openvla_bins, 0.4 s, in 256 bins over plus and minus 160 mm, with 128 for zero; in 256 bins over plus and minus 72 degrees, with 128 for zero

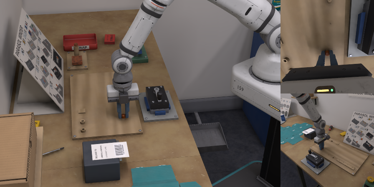R -63 77 1731, 0 84 55, 99 -8 11, 15. Base. Camera 1020, 0 -84 -54

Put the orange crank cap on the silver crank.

146 81 115 128 128 128 22 128 128 128
